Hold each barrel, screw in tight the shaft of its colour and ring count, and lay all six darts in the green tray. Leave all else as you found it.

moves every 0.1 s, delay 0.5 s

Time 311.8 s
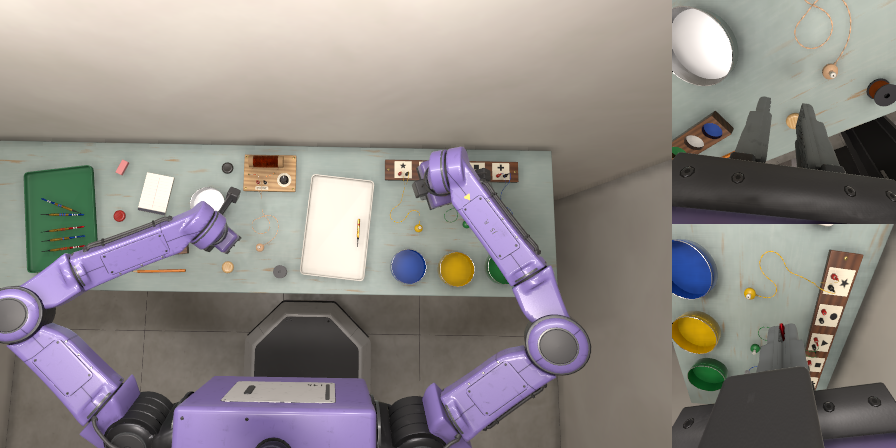C583 R554751299500600500470500595004e593684225 L440768274499600500579500438027e369693235

L568507503500487499500
L567508503501486499500
L567510503501485498500
L566515503501482499500
L562518503501480499500
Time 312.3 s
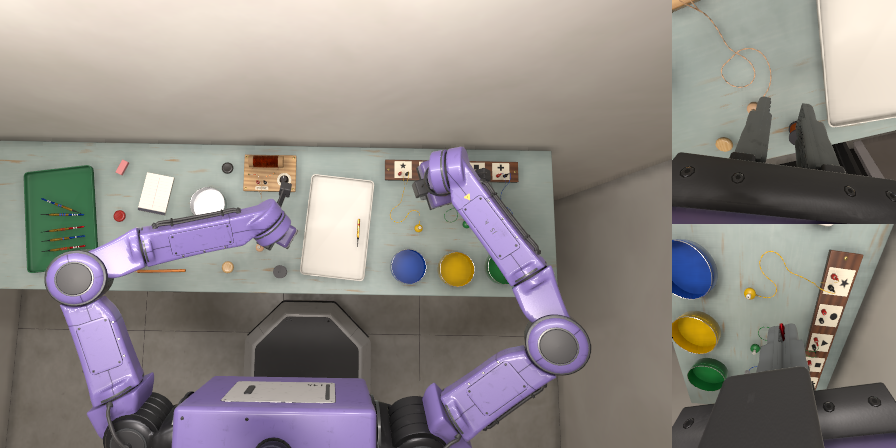C583 R554751299500600500470500595004e593684225 L472769276499600500589501453027e395695250

L549520502501482499500
L534519501501485499500
L518513500
L508506500500496499500
L502501500
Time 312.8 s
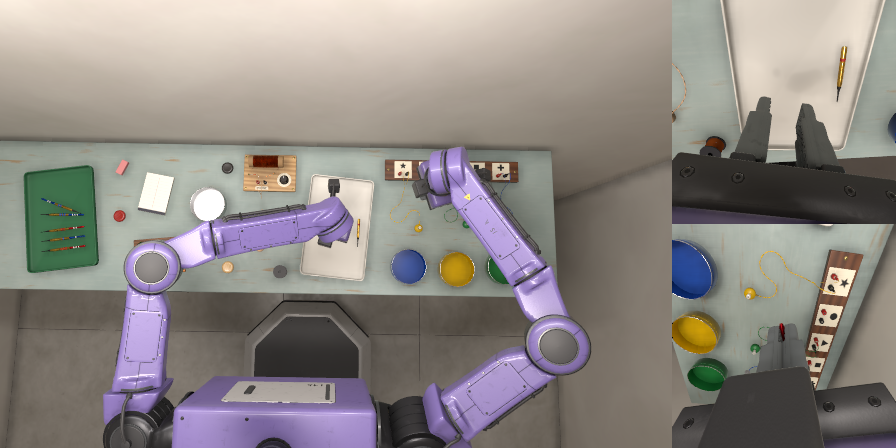C583 R554751299500600500470500595004e593684225 L499773278499600500596500473027e424702254

hold
hold
L501504500501500499487
L502508500
L502516500
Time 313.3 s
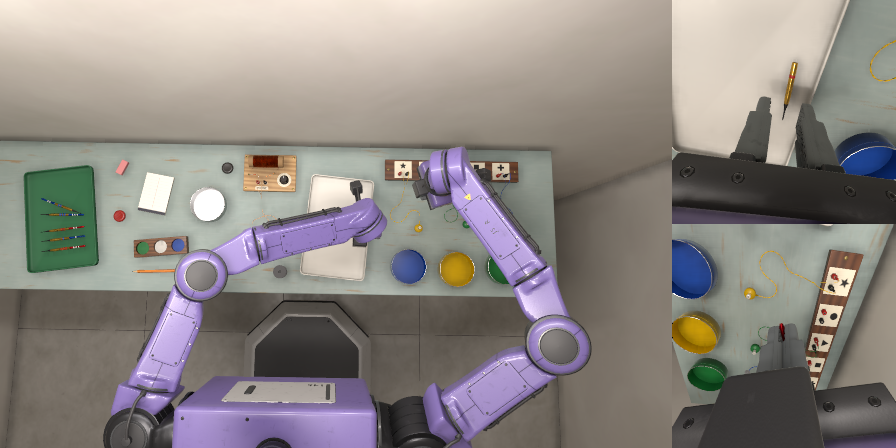C583 R554751299500600500470500595004e593684225 L517780279499600500600501496027e440708251

L502521500500501500500
L502522500
L501520500
L500514500
L500508500
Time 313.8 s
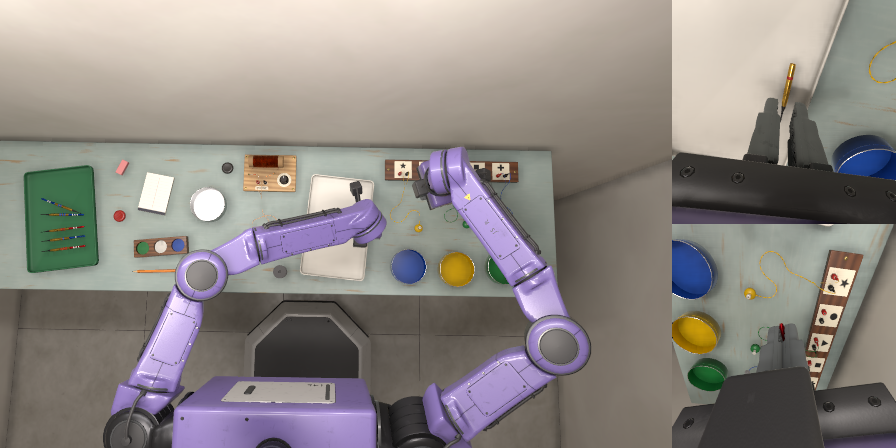C583 R554751299500600500470500595004e593684225 L518782279501600501600499497014e440709251

L500503500
hold
hold
L500500500500500500485
hold
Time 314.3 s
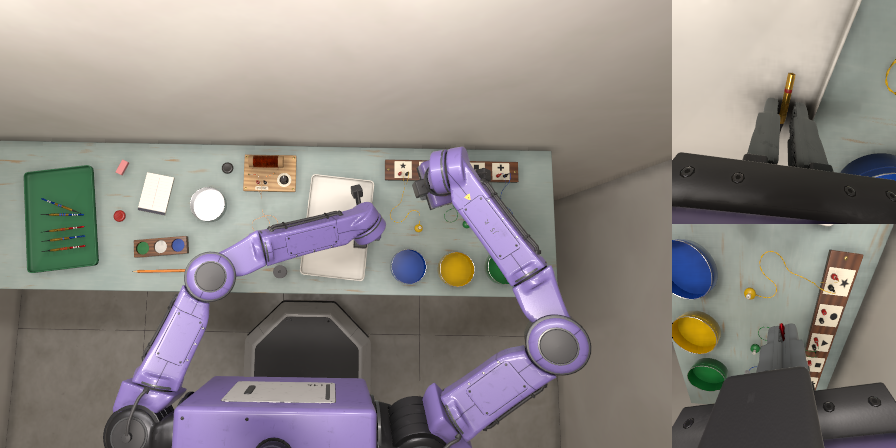C583 R554751299500600500470500595004e593684225 L518791279500600500600500496014e442715250

hold
hold
R500499500500498500500 L500499500
R499499500502491500500 L499492500
R498500500505481500500 L497482500499501499500
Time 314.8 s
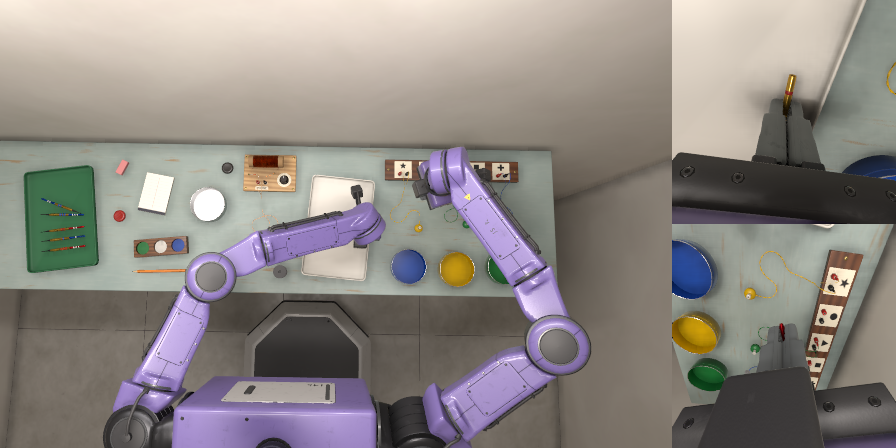C583 R554751299500600500470500595004e593684225 L518792279501600500600499496006e442715250

R494500500509467500500 L491467499497506497500
R491500500511457499500 L483456497493513495500
R486500500513452497500 L470453496489522490500
R482500499513450495500 L459457495485529485500
R478500498514450493500 L450464495484533482500
R474500497514451492500 L445469495485534480500
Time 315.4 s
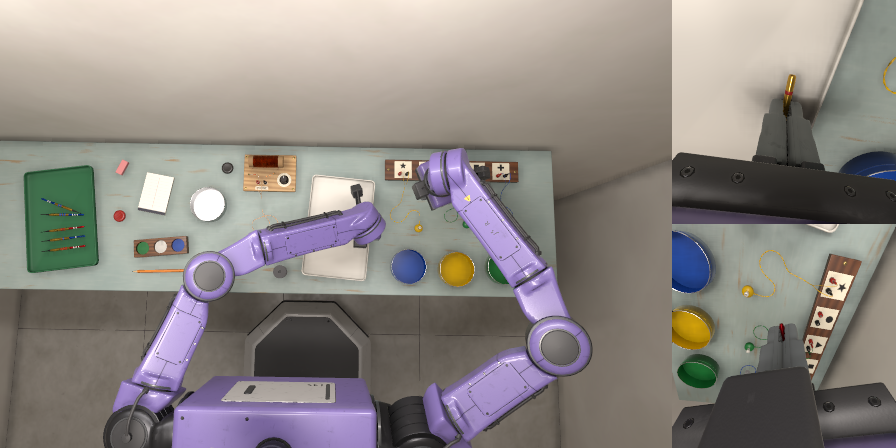C583 R554751299500600503459498591004e593684224 L518789280501600500600499495005e441714250

R472501495514452490500 L442474495486534477500
R470501495515452488500 L442478496487533474500
R468501494516452486500 L447481498488533470500
R466500494516453484500 L455483500490532468500
R464500493516454482500 L470487502493525473500
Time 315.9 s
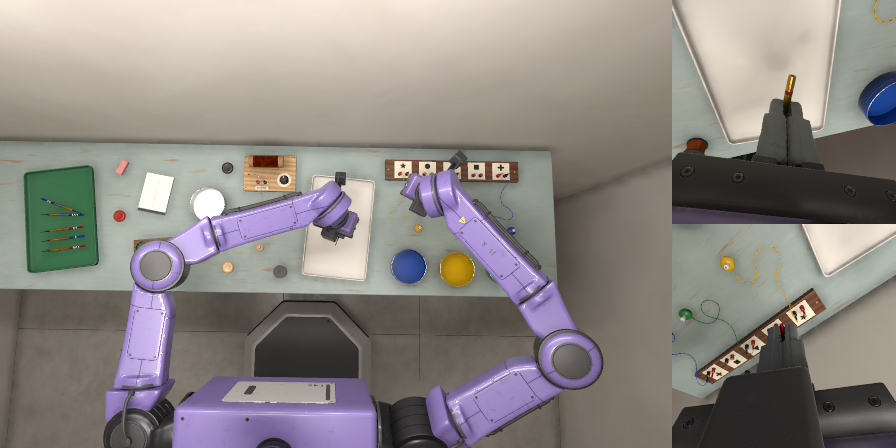C583 R548751299496598521407488536004e598685219 L504769278516597481590478462005e419706255

R464501493516455481500 L484491503495517480500
R464501492516456479500 L495495502497509489500
R463501492517457477500 L499498501
R463501492518458475500
R463501492518459474500
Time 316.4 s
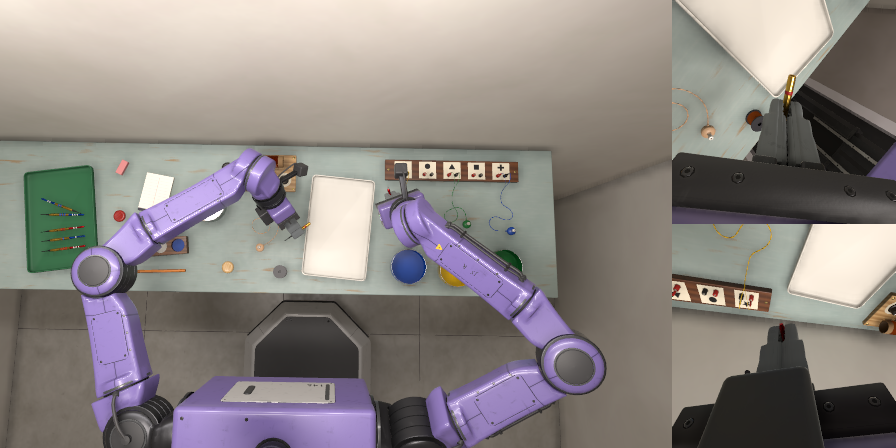C583 R533751296491591540410510458004e598685218 L479759276536579450541439433005e393710251

R464500492518461473500
R465500492518463472500
R464501491515470476500
R463502489511479482500
R466503489506489490500
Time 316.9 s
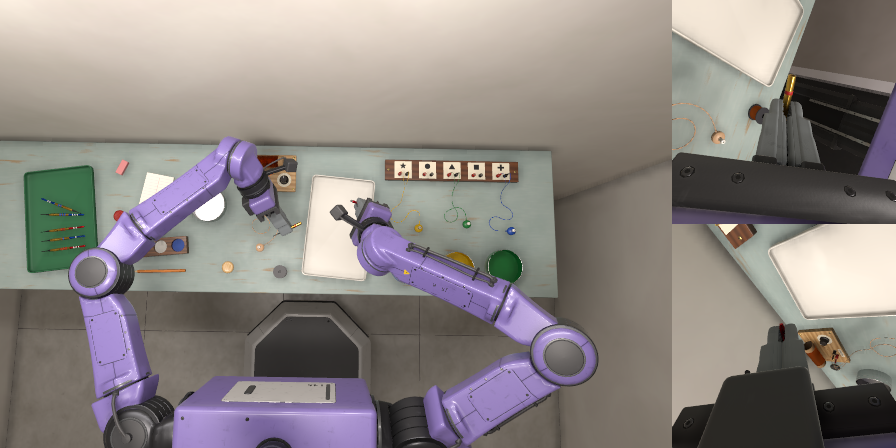C583 R516752292487581557469551420004e592678223 L475756277541569441518430431005e392712250

R472503491503495496500
R484502495
hold
R500500499
hold
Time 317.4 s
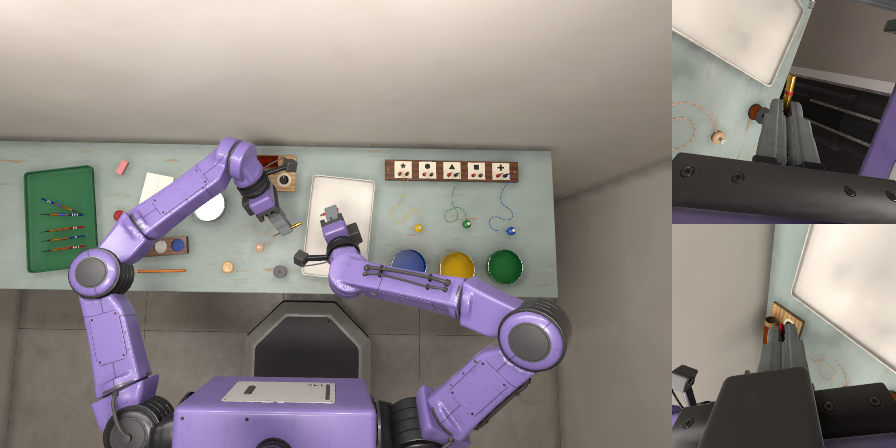C583 R499752288484570569536570438004e576668230 L475756277541569441518430431005e392712250

hold
R497500500
R495501499
R494502499500500499500
R495501499
